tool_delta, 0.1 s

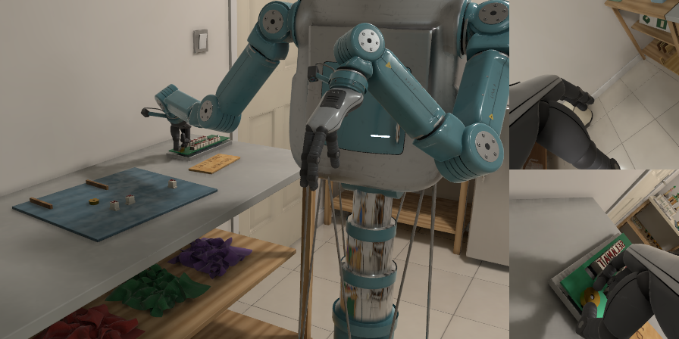R -242 529 1854, 0 100 0, 31 0 95, 10, tips 16 29 107, 18 64 108, 7 44 64. L 114 300 926, 0 100 0, 49 0 87, 96, tips 15 12 123, 21 -106 124, 4 -106 125. Base. Camera 1406, 0 31 95, 100 0 0

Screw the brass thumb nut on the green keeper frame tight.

R501501500500500508490t501504498i501496498m500500499 L501500500 B500500500
